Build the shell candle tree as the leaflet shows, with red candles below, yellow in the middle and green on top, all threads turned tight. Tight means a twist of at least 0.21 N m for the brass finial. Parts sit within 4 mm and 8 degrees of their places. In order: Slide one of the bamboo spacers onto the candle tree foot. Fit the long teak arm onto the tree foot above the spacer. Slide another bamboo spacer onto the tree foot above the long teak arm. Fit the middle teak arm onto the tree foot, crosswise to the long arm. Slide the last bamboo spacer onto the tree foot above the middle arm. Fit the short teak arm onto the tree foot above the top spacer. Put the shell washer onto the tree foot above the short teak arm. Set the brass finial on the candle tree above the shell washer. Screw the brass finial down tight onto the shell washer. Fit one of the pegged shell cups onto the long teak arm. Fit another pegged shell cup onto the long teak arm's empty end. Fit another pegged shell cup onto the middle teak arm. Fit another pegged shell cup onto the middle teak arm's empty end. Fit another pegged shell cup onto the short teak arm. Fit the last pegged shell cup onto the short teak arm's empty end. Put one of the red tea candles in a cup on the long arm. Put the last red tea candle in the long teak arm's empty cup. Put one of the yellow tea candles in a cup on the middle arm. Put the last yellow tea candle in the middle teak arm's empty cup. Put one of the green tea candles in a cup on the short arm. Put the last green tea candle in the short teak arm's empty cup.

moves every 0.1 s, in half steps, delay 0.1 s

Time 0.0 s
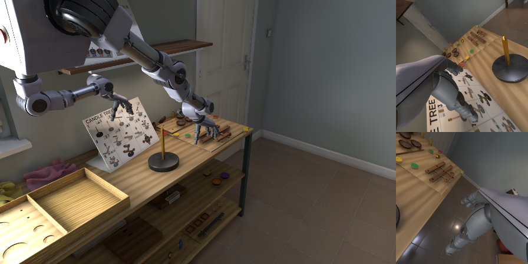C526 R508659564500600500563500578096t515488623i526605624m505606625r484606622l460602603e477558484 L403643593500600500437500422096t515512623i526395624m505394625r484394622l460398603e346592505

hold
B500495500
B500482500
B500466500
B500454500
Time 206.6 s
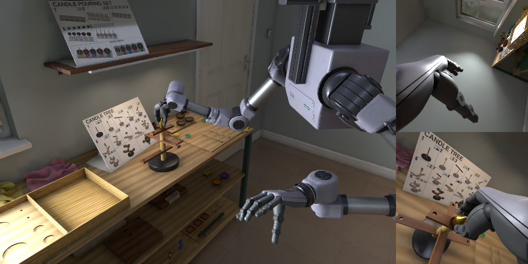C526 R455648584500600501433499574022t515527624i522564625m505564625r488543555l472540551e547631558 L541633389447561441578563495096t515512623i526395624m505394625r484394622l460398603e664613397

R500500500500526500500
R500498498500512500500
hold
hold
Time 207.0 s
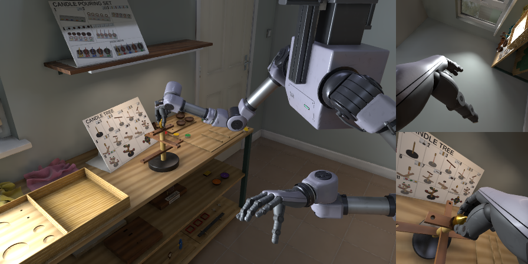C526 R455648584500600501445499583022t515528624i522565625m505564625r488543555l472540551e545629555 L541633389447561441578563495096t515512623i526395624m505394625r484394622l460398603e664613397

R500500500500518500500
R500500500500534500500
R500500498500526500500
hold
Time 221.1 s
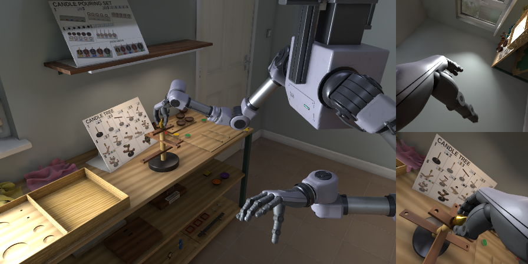C526 R455648584500600500422500562025t515525625i522566626m505566626r489540566l473537559e549631561 L541633389447561441578563495096t515512623i526395624m505394625r484394622l460398603e664613397

Rt501514496i500494498m500493496r500500499l500500499
Rt503526491i499489496m500487494r500500497l500500498
Rt504533487i499485495m500484493l500500497
Ri499485495m500484493r500500497
R500500502500508500500i499484495m500483493r500500497l500500498
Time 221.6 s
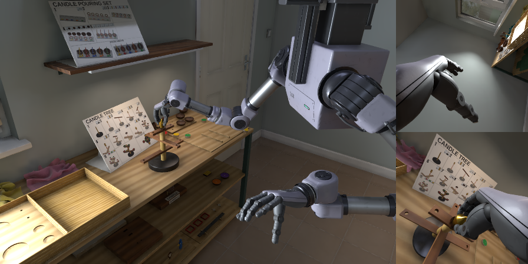C526 R455648584500600500422500562022t515528624i522565625m505565625r489540563l473537557e549631561 L541633389447561441578563495096t515512623i526395624m505394625r484394622l460398603e664613397

R498500502500522500500l500500498
R500500502500526500500r500500497l500500498
R500500502500518500500
R500500502502516500500i499486495r500501497l500501498
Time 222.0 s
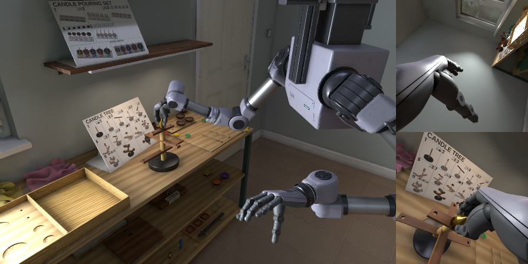C526 R454648584500600500431500572021t512528624i522564625m505565625r489540560l473537554e547631559 L541633388447561441578563495096t515512623i526395624m505394625r484394622l460398603e664613397

R502500502502526500500
R502500502500528498500
Rt510532487r500501498l500501498
hold
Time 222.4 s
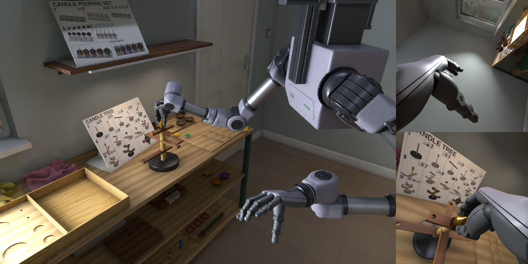C526 R454648584500600500443500582021t510528624i522563625m505565625r488541558l473538553e545630556 L540633389447561441578563495096t515512623i526395624m505394625r484394622l460398603e664613397

hold
hold
R500500500500516500500t511532488r500501500l500501500
R500500500500526500500
R500500500500520500500
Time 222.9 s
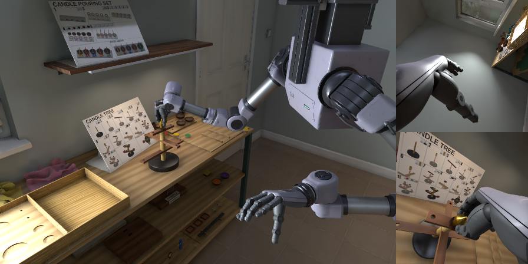C526 R455648584500600500446500584021t511528624i522564625m505564625r488542556l472539551e544629555 L541633389447561441578563495096t515512623i526395624m505394625r484394622l460398603e664613397

hold
hold
R500500500500512500500
R500500500500520500500t512532487i499485495
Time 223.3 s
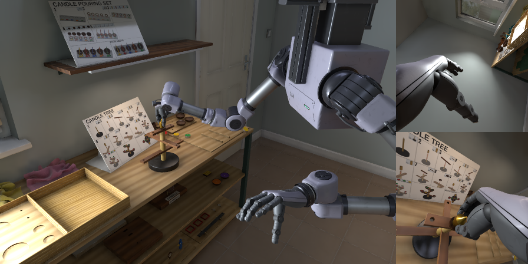C526 R455648584500600500453500588021t511528624i522564625m505564625r488543556l472540551e543628553 L541633389447561441578563495096t515512623i526395624m505394625r484394622l460398603e664613397

R500500500500514500500
hold
hold
R498500500500512500500
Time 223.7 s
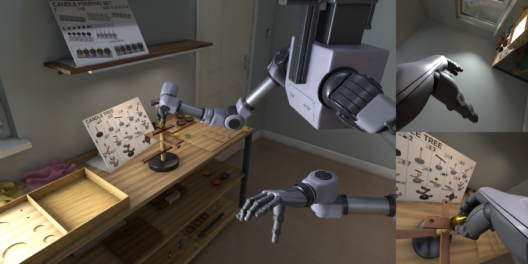C526 R455648584500600500461500592021t512528624i522564625m505564625r488543556l472540551e541627552 L541633389447561441578563495096t515512623i526395624m505394625r484394622l460398603e664613397

R498500500500520500500
R498500500500516500500
Rt513533487
hold
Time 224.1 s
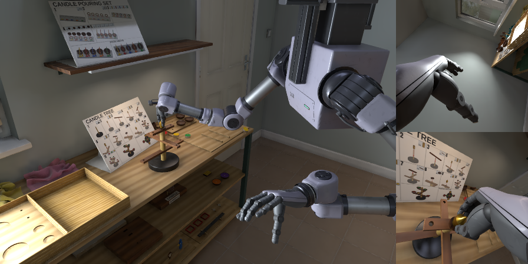C526 R455648584500600500469500595021t512528624i522564625m505564625r488543556l472540551e539626551 L541633389447561441578563495096t515512623i526395624m505394625r484394622l460398603e664613397

hold
R498500500500508500500
R498500500500514500500
hold
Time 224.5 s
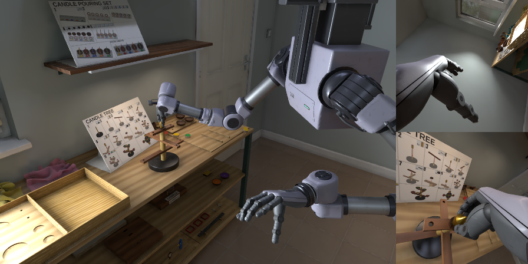C526 R455648584500600500470500595021t514528624i522564625m505564625r488543556l472540551e539626551 L541633389447561441578562495096t515512623i526395624m505394625r484394622l460398603e664613397

hold
R500500498
Rt505532487
Rt503524491i499488496m500488495
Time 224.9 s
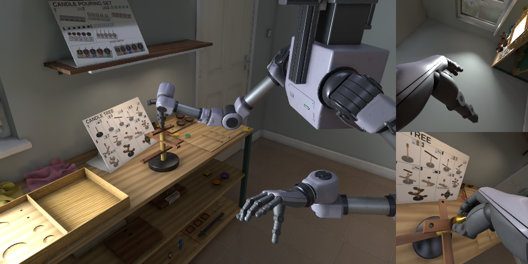C526 R455648584500600500474500597021t520528624i522564625m505564625r488543556l472540551e538625550 L541633389447561441578563495096t515512623i526395624m505394625r484394622l460398603e664613397

Rt498507498i500496499m500496498
Rt497498500i500501500m500499500
Rt497498500m500500499
Rt497498500i500501500m500500499
Rt498498500m500501500
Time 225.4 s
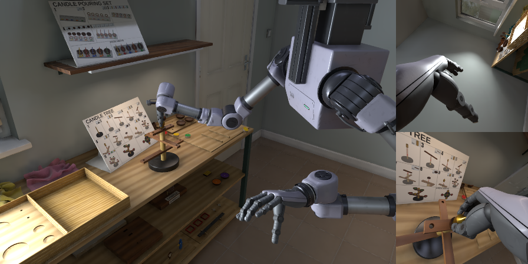C526 R454648584500600500475500597024t521527624i522566625m505566626r488543556l472540551e538625550 L541633389447561441578563495096t515512623i526395624m505394625r484394622l460398603e664613397

R500500500t499497500i500503500m500502500
Rt498493500i501507500m500506500r500499503l500499502
Rt497493500i501510500m500509500r500498506l500499504
Rt497495500i501506500m500506500r500497507l500499504
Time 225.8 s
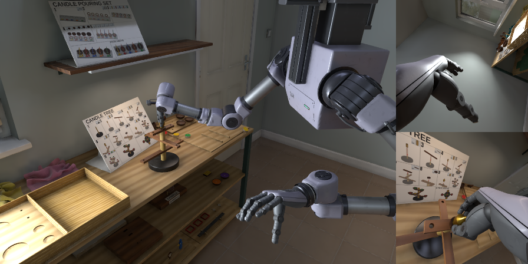C526 R455648584500600500475500597030t519524624i522569625m505569625r488543557l472540552e538625550 L541633389447561441578563495096t515512623i526395624m505394625r484394622l460398603e664613397

Ri500501500r500499506l500499505
Rt499500500i500499500l500499504
Rt499500500r500500502l500499503
Rr500500502
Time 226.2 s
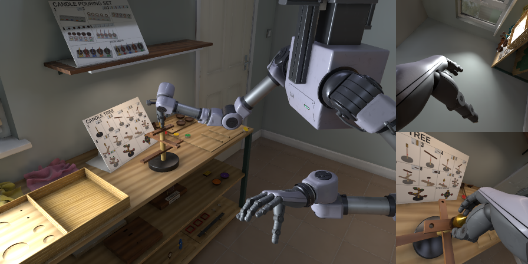C526 R454648584500600500475500597041t516519624i523575625m505575626r489540564l473538557e538625550 L541633389447561441578563495096t515512623i526395624m505394625r484394622l460398603e664613397

Rl500500501
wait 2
R500500500500484500500
R500500500500466500500
R502500500500440500500
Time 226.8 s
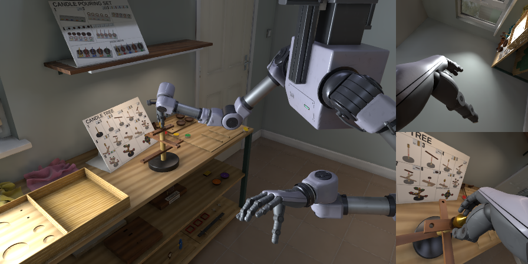C526 R454648584500600500470500596041t515519624i523575625m505575626r489540566l473538559e539626551 L540633389447561441578563495096t515512623i526395624m505394625r484394622l460398603e664613397

R502500500500420500500
R500500500500430500500
R500498500500452500500
R498498500500476502500
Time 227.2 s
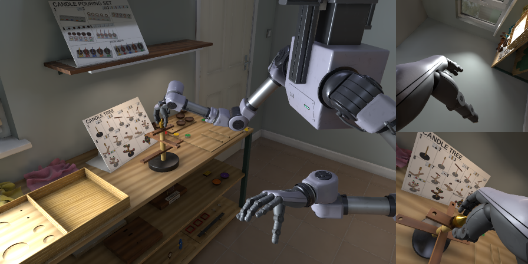C526 R455648584501600501429500571041t515519624i523575625m505575626r489540566l473538559e547631558 L541633389447561441578562495096t515512623i526395624m505394625r484394622l460398603e664613397

R500500500
hold
hold
Rt500502500i500498500m500498500
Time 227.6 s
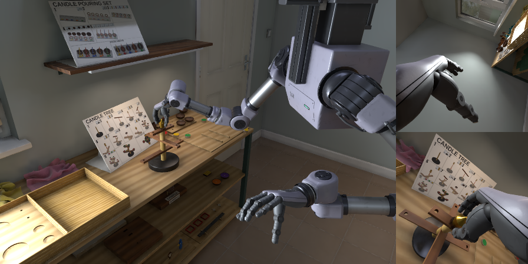C526 R455648584500600501422499563041t515519624i523575625m505575626r489540566l473538559e549631561 L541633389447561441578563495096t515512623i526395624m505394625r484394622l460398603e664613397

Rt500505500i500495500m500495500
Rm500495500
Rt500504500i500495500m500494500
Rt500504500i500495500m500494500
Rt500504500i500495500m500494500
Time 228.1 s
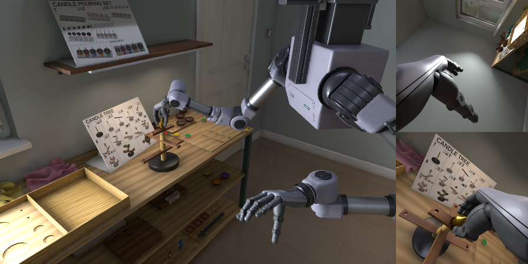C526 R455648584500600501422499563031t515523624i522570625m505569626r489540566l473538559e549631561 L541633389447561441578563495096t515512623i526395624m505394625r484394622l460398603e664613397

Rt500504500i500495500m500494500
Rt500499500i500495500m500499500
Rt500507498i500497499m500496498r500500499
Rt501520494i499492497m500491495r500500497l500500498
Rt503531489i499487495m500485493
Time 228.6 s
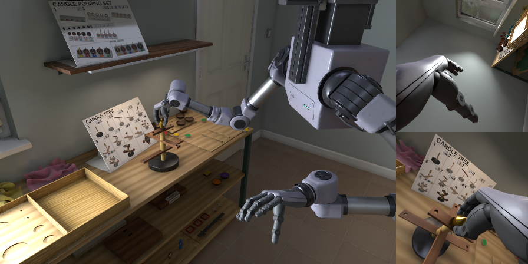C526 R454648584500600501422499563025t515525624i522565626m505565626r489540566l473538559e549631561 L541633389447561441578563495096t515512623i526395624m505394625r484394622l460398603e664613397

Rt503532488i499485495m500484493r500500497l500500497
R500500500500502500500i499485495r500500497
R500500502500514500500l500500498
R500500502500526500500r500500497l500500498
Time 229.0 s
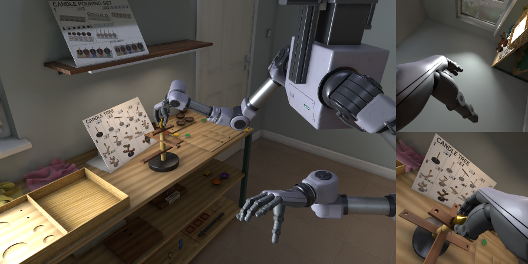C526 R455648584500600501423499563022t515528624i522564625m505564625r489541562l473538556e549631561 L541633389447561441578563495096t515512623i526395624m505394625r484394622l460398603e664613397

R500500502500522500500i499485495r500500497l500500498
R502500502500516500500
R502500502500522500500t507531488m500483493r500501497l500501498
R502500502500528498500
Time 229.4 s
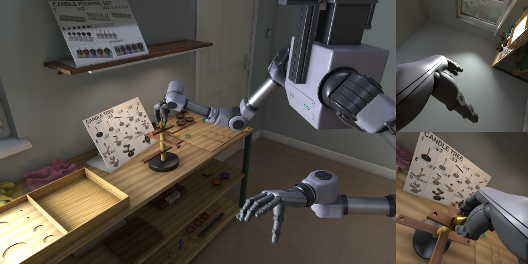C526 R454648584500600500433500574021t512527624i522563625m505565625r488541559l473538554e547630558 L541633388447561441578563495096t515512623i526395624m505394625r484394622l460398603e664613397

R502500502500522498500
Rt510531488r500501499l500501498
hold
Rt511532488r500501499
